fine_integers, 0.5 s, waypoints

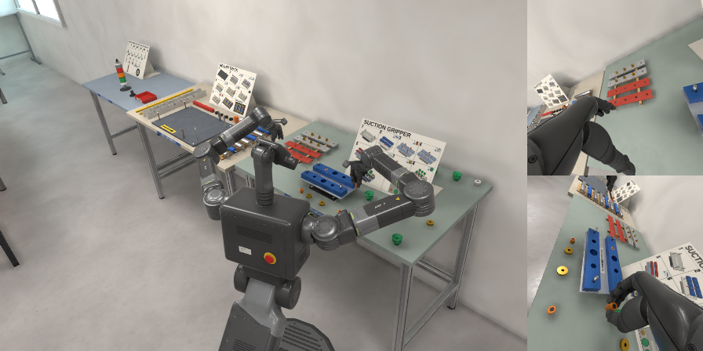R 513 -179 977, -1 0 -100, 76 65 -1, 9, tips 16 33 124, 24 56 125, 7 57 125, -10 42 57, -22 42 51. L 621 263 1045, 0 0 -100, -100 -9 0, 96, tips 15 12 123, 21 -106 124, 4 -106 125, -13 -107 122, -28 -104 102. Base. Camera -956 -631 2066, 70 44 -55, 47 -88 -11
51287,-17932,97718,-13111,-28427,90,851,1552,3329,12392,2391,5644,12533,669,5716,12521,-970,4180,5692,-2173,4173,5143,62065,26255,104455,-23172,21204,-3,9600,1506,1200,12308,2108,-10565,12424,399,-10620,12530,-1253,-10690,12154,-2812,-10439,10221,0,0,0

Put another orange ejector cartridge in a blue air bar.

60450,-9623,99718,-13252,-28433,6,0,1555,4175,12143,2298,5252,12406,625,5409,12421,-1058,4242,5616,-2146,4178,5100,62028,26220,104478,-23165,21183,-35,9600,1506,1200,12308,2108,-10565,12424,399,-10620,12530,-1253,-10689,12154,-2812,-10439,10221,33,-22,-1
